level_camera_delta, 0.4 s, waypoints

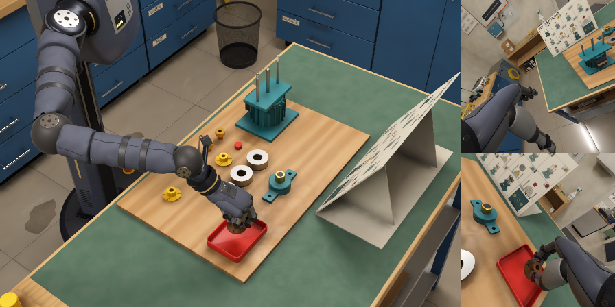R -22 1176 971, 0 100 0, 98 0 -20, 15, tips 15 31 124, 24 59 125, 6 63 125, -10 43 56, -22 42 51. L 13 930 1802, 0 100 0, -89 0 45, 96, tips 15 12 123, 21 -106 124, 4 -106 125, -13 -107 122, -28 -104 102. Base. Camera 1261, -2 70 71, 100 3 0

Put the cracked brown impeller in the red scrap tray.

R498537503500499500486t501511497i499496499m500494497r500500500l501499500 L500500500 B500500499
